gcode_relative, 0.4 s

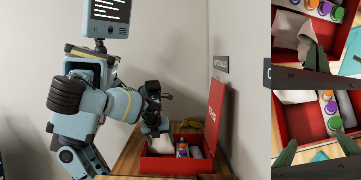R 361 -311 919, 25 48 -84, 96 -21 17, 84. L 375 -130 932, 12 -41 -91, -16 -91 39, 3. Base. Camera 285 -1179 1285, -2 99 -16, 100 1 -6

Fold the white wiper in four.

T2 G91 G1 X-3.0 Y-12.1 Z72.4 A-11.0 B1.7 C0.5 S5.7
